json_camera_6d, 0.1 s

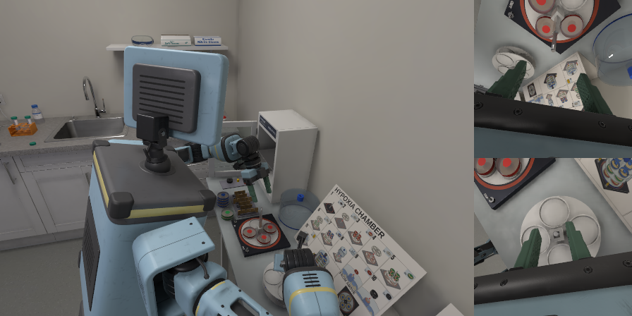R 173 366 863, 5 43 90, 99 11 -11, 37. L 101 149 1043, 28 94 18, 72 -33 61, 76. Base. Camera 850, 2 -87 -49
{"right": {"position": [0.173, 0.366, 0.863], "rotation": [0.143, -0.895, 0.423, 0.988, 0.107, -0.108], "gripper": 0.037}, "left": {"position": [0.101, 0.149, 1.043], "rotation": [-0.633, 0.043, 0.773, 0.722, -0.327, 0.610], "gripper": 0.076}, "base": [0.000, 0.000, 0.000]}

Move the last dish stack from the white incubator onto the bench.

{"right": {"position": [0.173, 0.366, 0.864], "rotation": [0.143, -0.894, 0.424, 0.988, 0.107, -0.109], "gripper": 0.037}, "left": {"position": [0.088, 0.121, 1.088], "rotation": [-0.672, 0.183, 0.717, 0.632, -0.363, 0.685], "gripper": 0.076}, "base": [0.000, 0.000, 0.000]}
